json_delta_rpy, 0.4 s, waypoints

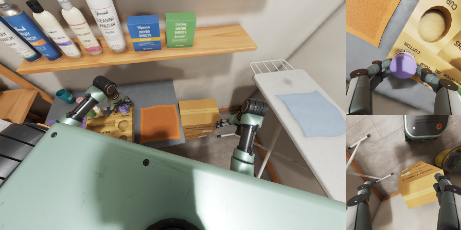R 432 -237 92, 0 0 -100, 0 100 0, 126, tips 0 -75 146, 12 74 147, -12 74 147. L 399 424 99, 10 9 -99, -81 59 -3, 51, tips 0 35 145, 12 -33 146, -12 -33 147. Base. Camera 114 18 728, 44 12 -89, 26 -97 0

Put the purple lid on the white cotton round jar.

{"right": {"position": {"x": -0.2, "y": 0.2, "z": 0.1}, "index": {"index_x": 0.0, "index_y": -0.1, "index_z": 0.0}, "middle": {"middle_x": 0.0, "middle_y": -0.1, "middle_z": 0.0}}, "left": {"position": {"x": 0.0, "y": 0.3, "z": -5.7}, "grip": 0.44, "thumb": {"thumb_x": 0.0, "thumb_y": 3.3, "thumb_z": 0.2}, "index": {"index_x": 0.0, "index_y": -2.9, "index_z": 0.1}, "middle": {"middle_x": 0.0, "middle_y": -2.9, "middle_z": 0.1}}, "base": {"forward": 0.0, "left": 0.2, "turn_left": 0.0}}
